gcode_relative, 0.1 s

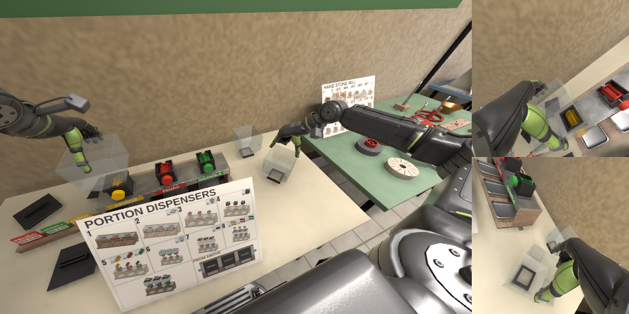R 469 -387 181, 0 0 -100, 80 59 0, 65, tips 15 -8 124, 15 102 125, 6 43 74, -10 40 66, -22 39 60. L 531 218 318, -1 2 -100, -100 2 1, 96, tips 16 14 121, 21 -114 119, 4 -112 124, -13 -112 119, -28 -104 103. Base. Head -21 45. Camera 99 -30 614, 66 -26 -71, -37 -93 0

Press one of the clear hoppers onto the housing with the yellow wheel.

T1 G91 G1 X-0.5 Y-0.1 Z0.2 A0.0 B0.0 C0.0 S65.3
T2 G91 G1 X-0.5 Y-0.1 Z0.3
T2 M100 (thumb) -1.0 -0.1 -0.5
T2 M100 (ring) 0.8 -0.9 -0.6
